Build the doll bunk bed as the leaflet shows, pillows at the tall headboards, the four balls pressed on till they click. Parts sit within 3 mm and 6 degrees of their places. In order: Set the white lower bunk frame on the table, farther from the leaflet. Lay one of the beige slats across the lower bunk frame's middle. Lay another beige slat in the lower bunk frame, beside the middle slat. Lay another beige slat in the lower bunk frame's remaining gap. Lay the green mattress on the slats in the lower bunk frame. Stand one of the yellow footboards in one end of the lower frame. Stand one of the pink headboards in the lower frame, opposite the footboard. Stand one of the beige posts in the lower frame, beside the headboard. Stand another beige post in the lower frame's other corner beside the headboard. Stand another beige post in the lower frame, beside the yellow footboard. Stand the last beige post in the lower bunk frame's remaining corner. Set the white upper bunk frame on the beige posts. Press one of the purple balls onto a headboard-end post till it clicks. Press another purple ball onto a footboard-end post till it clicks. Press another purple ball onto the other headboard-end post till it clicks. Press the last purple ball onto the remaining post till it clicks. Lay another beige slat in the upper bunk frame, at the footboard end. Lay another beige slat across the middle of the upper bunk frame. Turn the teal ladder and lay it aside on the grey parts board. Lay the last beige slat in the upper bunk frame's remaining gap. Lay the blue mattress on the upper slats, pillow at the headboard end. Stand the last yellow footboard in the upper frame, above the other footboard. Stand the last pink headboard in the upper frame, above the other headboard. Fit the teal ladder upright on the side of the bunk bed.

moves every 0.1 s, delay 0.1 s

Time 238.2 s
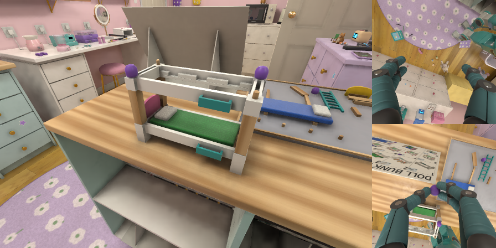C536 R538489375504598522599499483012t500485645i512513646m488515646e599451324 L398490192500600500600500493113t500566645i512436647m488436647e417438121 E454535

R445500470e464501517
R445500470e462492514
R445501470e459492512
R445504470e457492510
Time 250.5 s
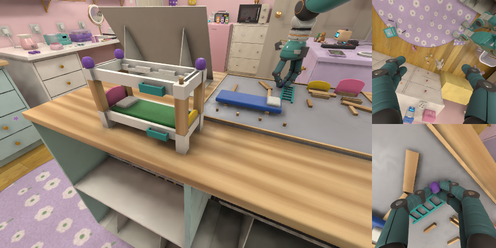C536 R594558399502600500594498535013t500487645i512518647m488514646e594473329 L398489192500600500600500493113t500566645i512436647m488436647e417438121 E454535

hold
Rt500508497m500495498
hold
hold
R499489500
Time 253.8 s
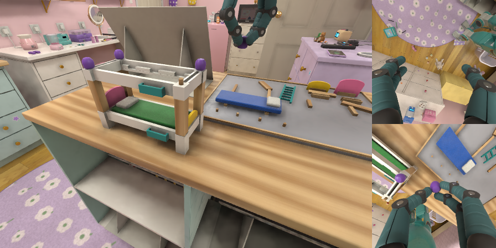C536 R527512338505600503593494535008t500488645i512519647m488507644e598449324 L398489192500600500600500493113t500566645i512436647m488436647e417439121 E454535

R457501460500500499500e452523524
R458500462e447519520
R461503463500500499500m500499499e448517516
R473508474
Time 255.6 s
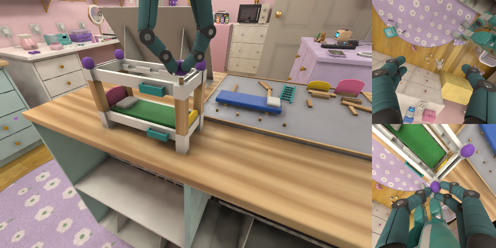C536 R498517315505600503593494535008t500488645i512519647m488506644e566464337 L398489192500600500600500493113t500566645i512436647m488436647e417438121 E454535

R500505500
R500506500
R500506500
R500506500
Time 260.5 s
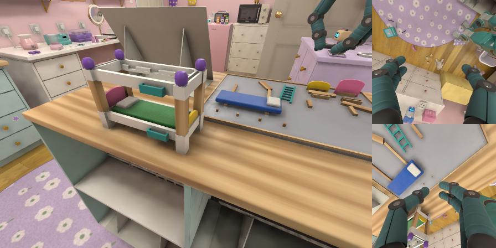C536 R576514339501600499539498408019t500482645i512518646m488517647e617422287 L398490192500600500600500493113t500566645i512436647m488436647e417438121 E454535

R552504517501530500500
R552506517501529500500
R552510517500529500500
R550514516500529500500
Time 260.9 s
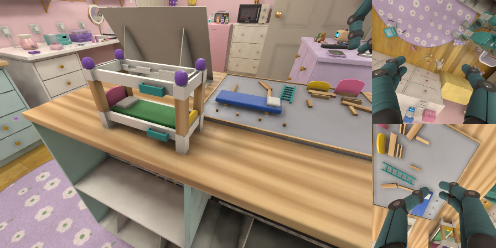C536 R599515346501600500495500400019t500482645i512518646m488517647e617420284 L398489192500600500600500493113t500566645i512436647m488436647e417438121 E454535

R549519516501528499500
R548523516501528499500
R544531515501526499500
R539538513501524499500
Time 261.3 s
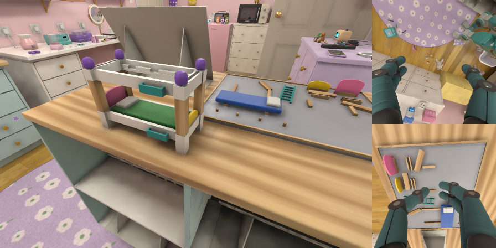C536 R621523353501600500454500411019t500482645i512518646m488517647e617424290 L398489192500600500600500493113t500566645i512436647m488436647e417438121 E454535

R531546510500520499500
R521550507500516499500
R512545504501511499500
R505534502501507499500
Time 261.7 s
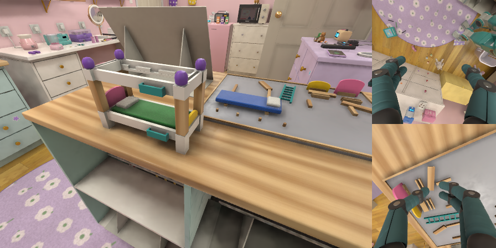C536 R634542357501600500429501429019t500482645i512518646m488517647e616435302 L398489192500600500600500493113t500566645i512436647m488436647e417438121 E454535

R501519500
hold
hold
hold
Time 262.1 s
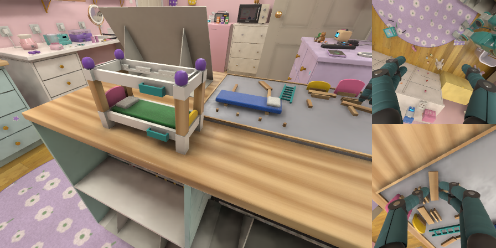C536 R636552357502600501425502434019t500482645i512518646m488517647e614441307 L398489192500600500600500493113t500566645i512436647m488436647e417438121 E454535

R499506500499500500500t500502500i500498500m500497500
R499511499498500499500t500502499i500499500m500498499
R499513499t500507498i500496499m500495499
R499511500t500501500i500500501m500499500
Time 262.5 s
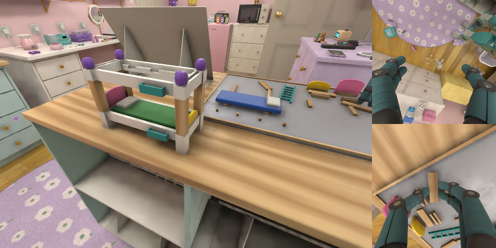C536 R635554357503600499425502434016t500483645i512517646m488516646e614442309 L398489192500600500600500493113t500566645i512436647m488436647e417438121 E454535

Rt500504499i500497499m500497499
Rt500498501i500499501m500501501
hold
R500500500
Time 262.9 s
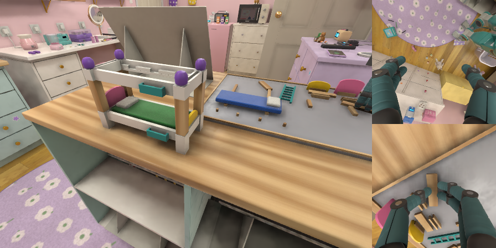C536 R635557357503600499425502434011t500486645i512515646m488514646e613444310 L398489192500600500600500493113t500566645i512436647m488436647e417438121 E454535

Rt500503501i500496500m500496500
Ri500494500m500495500
Rt500505500m500495500
Rt500506500i500494500m500495500
Rt500501500i500494500m500494500
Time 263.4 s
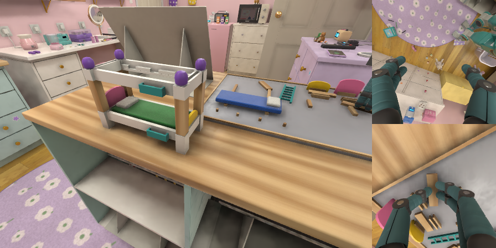C536 R635557357503600499425502434006t500488646i512511647m488511647e613444310 L398489192500600500600500493113t500566645i512436647m488436647e417438121 E454535

Rt500502499i500498499m500499499
Rt500507496i500495497m500496497
Rt500512495i500492496m500493496
Rt500514494i500490496m500490496
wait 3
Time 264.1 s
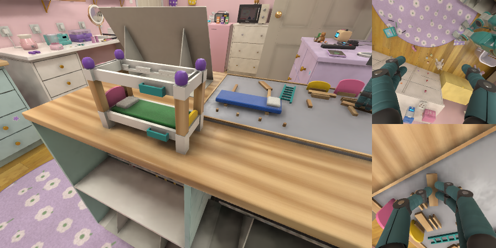C536 R635556357503600499425502434005t500488646i512509647m488509647e613444310 L398489192500600500600500493113t500566645i512436647m488436647e417438121 E454535

R499488500500499500500
R498474500500498501500
R494457499500495501500e510477475
R487446497500491501500
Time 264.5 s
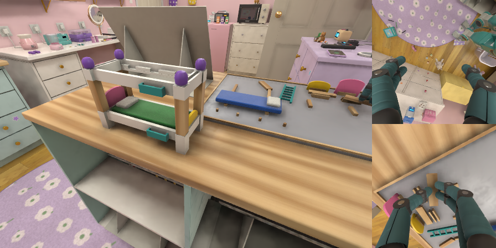C536 R634549357503600499427501432004t500488646i512510647m488510647e614440307 L398489192500600500600500493113t500566645i512436647m488436647e417438121 E454535

R478445495499488501500
R470449494499485501500
R464456493499484502500
R464466493498485502500
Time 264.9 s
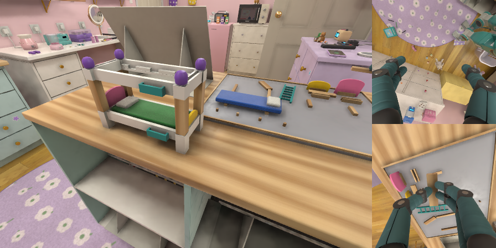C536 R624526355502600499441500419004t500488646i512510648m488510647e617428294 L398489192500600500600500493113t500566645i512436647m488436647e417438121 E454535

R477481496499491501500
R492494499499497501500
hold
hold
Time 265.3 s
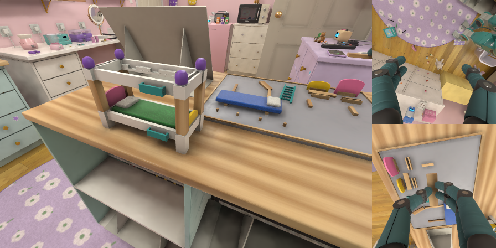C536 R616519354501600498450498413004t500488646i512510648m488510647e617424290 L398489192500600500600500493113t500566645i512436647m488436647e417438121 E454535

hold
hold
R482492497500492501500e502499495
R462484494499485501500e502497493
R450481491499481501500
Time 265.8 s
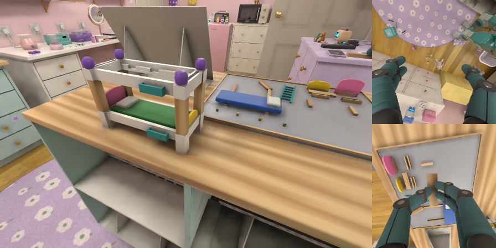C536 R613518353500600497454497411004t500488646i512510648m488510647e617424289 L398489192500600500600500493113t500566645i512436647m488436647e417438121 E454535

R446483490498479501500
R445487490497478502500
R444490491497478502500
R443493491497478501500
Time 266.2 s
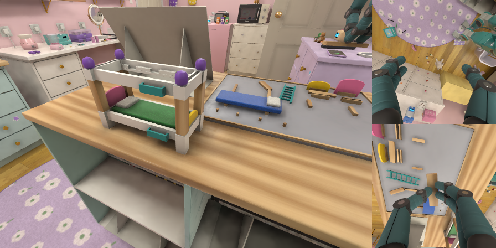C536 R593511350500600495478495402004t500488646i512510648m488510647e617423289 L398489192500600500600500493113t500566645i512436647m488436647e417438121 E454535

R442495490498478501500
R443497490498478501500
R443498490497477501500
R442499490497477501500
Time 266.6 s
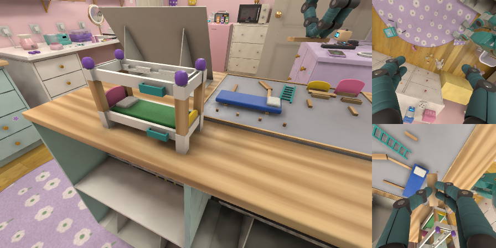C536 R565508346501600491516491402004t500488646i512510648m488510647e614428299 L398489192500600500600500493113t500566645i512436647m488436647e417438121 E454535

R443500491497478501500
R443500491497478500500
R442499490498478500500e463538544
R443500491498478499500
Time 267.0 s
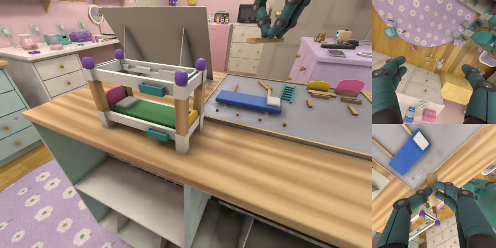C536 R540508342504599487548487413004t500488646i512510648m488510647e605443317 L398489192500600500600500493113t500566645i512436647m488436647e417438121 E454535

R443500491498477499500
R442501490497477499500
R442501490498478499500
R445509491498479499500
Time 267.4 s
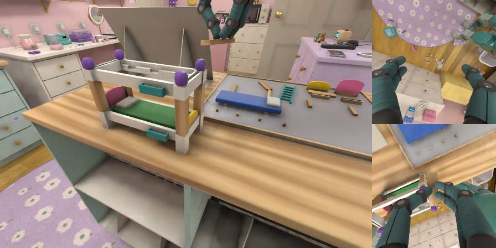C536 R515508338510598485574483434004t500488646i512510648m488510647e583457333 L398490192500600500600500493113t500566645i512436647m488436647e417439121 E454535

R451517491499481499500e447509509
R467522494499487500500e465504504
R485522498500494500500
R496515500500498500500
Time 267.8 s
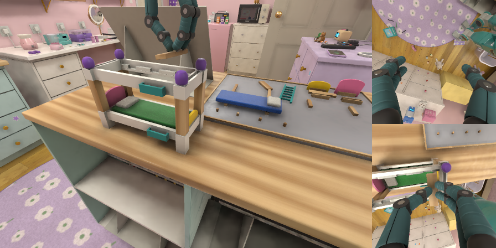C536 R495514334516598486588480457004t500488646i512510648m488510647e560463338 L398489192500600500600500493113t500566645i512436647m488436647e418438121 E454535

hold
R501500500500500501500
hold
R500501500
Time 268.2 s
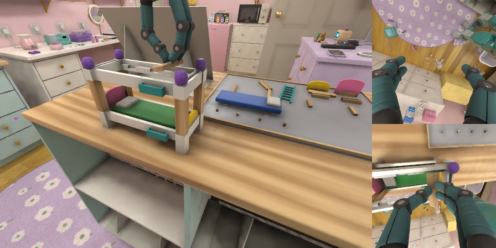C536 R494518334516598486589480459004t500488646i512510648m488510647e559464338 L398489192500600500600500493113t500566645i512436647m488436647e417438121 E454535

R501505500
R503508501500501499500
R503506502
R501503502501500500500
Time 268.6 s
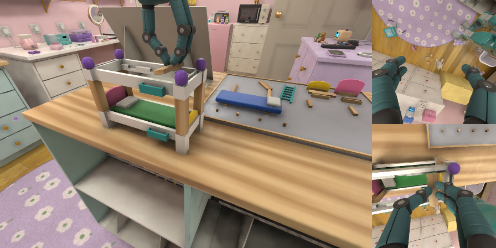C536 R495520334516598486589480458004t500488646i512510648m488510647e560465338 L398489192500600500600500493113t500566645i512436647m488436647e417438121 E454535

R500504500504499499500
R500506498506499497500
R500507498505499498500
R499506499
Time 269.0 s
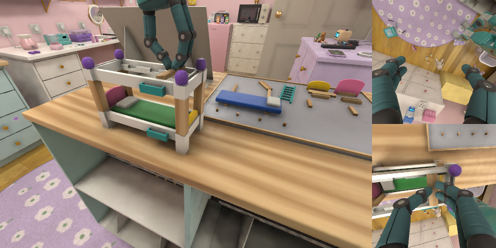C536 R495522335518598491588480458004t500488646i512510648m488510647e559466338 L398489192500600500600500493113t500566645i512436647m488436647e417438121 E454535

hold
R499502501
R501502500502500505500
R503503499504500510500
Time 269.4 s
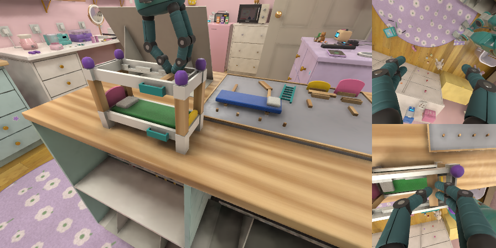C536 R495524335519598493589480458004t500488646i512510648m488510647e558466338 L398489192500600500600500493113t500566645i512436647m488436647e417438121 E454535

R504503498506500513500
R504504498505500512500
R502503499503500507500
hold
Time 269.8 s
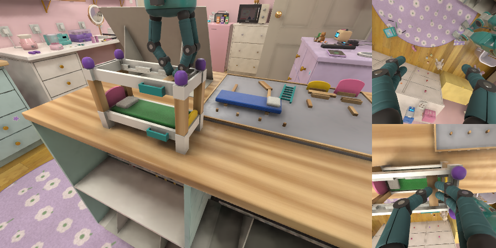C536 R496525334502600500591498458004t500488646i512510648m488510647e569465337 L398489192500600500600500493113t500566645i512436647m488436647e417438121 E454535

hold
hold
Ri500489495
Rt500510495i500493496m500493496
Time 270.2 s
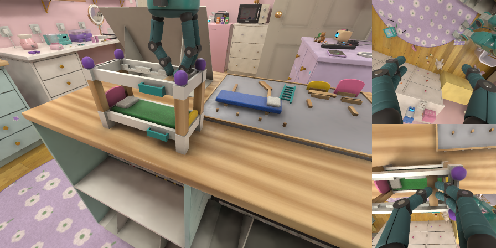C536 R496525334500600501590500457004t500488646i512510648m488510647e570465337 L398489192500600500600500493113t500566645i512436647m488436647e417438121 E454535

R500500500t500502498i500500498m500500498
Rt500497499i500504499m500504499
Rt500496500i500505500m500505500
hold
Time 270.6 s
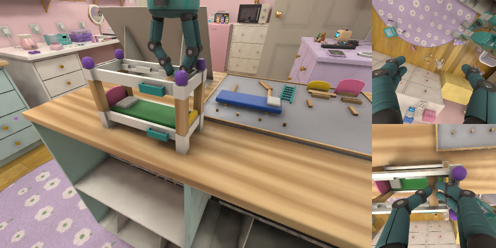C536 R496525334501600501590500457007t500487645i512512646m488512646e570465337 L398489192500600500600500493113t500566645i512436647m488436647e417438121 E454535

hold
hold
R501487501
R504475503500499500500
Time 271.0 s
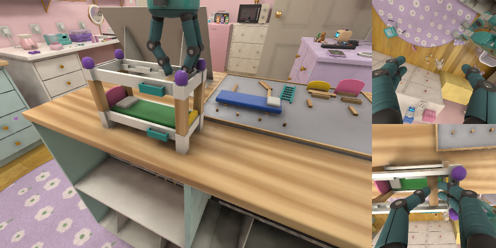C536 R496525334501600501590500457013t500485646i512515647m488515646e570465337 L398489192500600500600500493113t500566645i512436647m488436647e417438121 E454535

R518470514500497501500
R533474527500494500500
R544483537500493500500
R548494540500493500500
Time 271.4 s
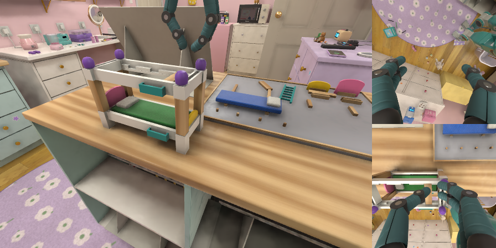C536 R506513342500600501593500463013t500485646i512515647m488515646e578459335 L398489192500600500600500493113t500566645i512436647m488436647e417438121 E454535

R550499540500492500500
R549500541500492500500
R550500541500492499500
R549501541500492499500
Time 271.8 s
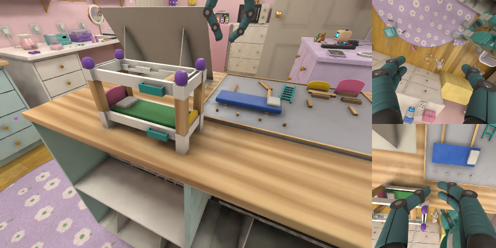C536 R525512357500600501596500472013t500485646i512515647m488515646e593453328 L398489192500600500600500493113t500566645i512436647m488436647e417438121 E454535

R549503541500492500500
R549506541501492500500
R549509541501492499500
R549512541501493499500
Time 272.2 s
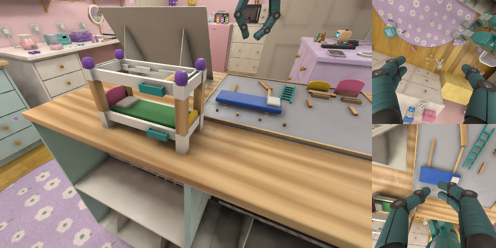C536 R549514377500600500599500485013t500485646i512515647m488515646e600450323 L398489192500600500600500493113t500566645i512436647m488436647e417438121 E454535

R548518540500493499500
R545525538501492500500e493512507
R540535535501493500500
R535541531501494499500
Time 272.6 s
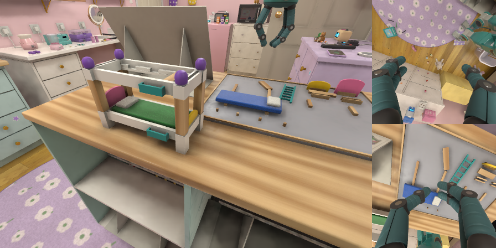C536 R570523394501600500600499496013t500485646i512515647m488515646e599454325 L398489192500600500600500493113t500566645i512436647m488436647e417438121 E454535

R527551524501495499500
R519555517501496499500
R509548509501497499500
R502537504
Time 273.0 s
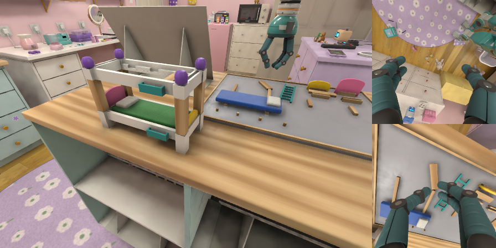C536 R581544402502600500600498502013t500485646i512515647m488515646e591467330 L398489192500600500600500493113t500566645i512436647m488436647e417438121 E454535

R500520501501499500500
hold
hold
R499500500
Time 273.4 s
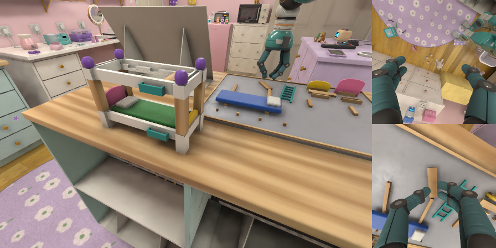C536 R582551403502600501600498504013t500485646i512515647m488515646e589473331 L398489192500600500600500493113t500566645i512436647m488436647e418438121 E454535

hold
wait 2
R499501500
hold
hold
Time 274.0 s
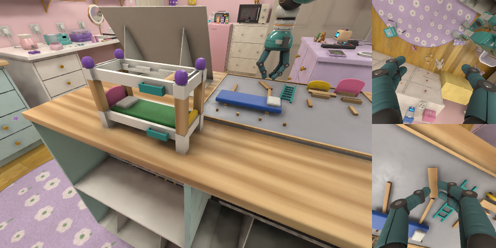C536 R581551403502600501600498504013t500485646i512515647m488515646e589473331 L398489192500600500600500493113t500566645i512436647m488436647e417438121 E454535

hold
R500506501
R501513501
R500515501
R500512501500501499500
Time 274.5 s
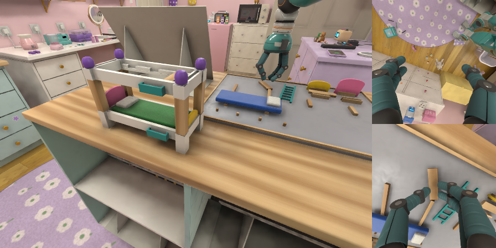C536 R581554403502600501600498504013t500485646i512515647m488515646e588475331 L398489192500600500600500493113t500566645i512436647m488436647e417438121 E454535

R500507500
R500503499500500500500
hold
R500500500
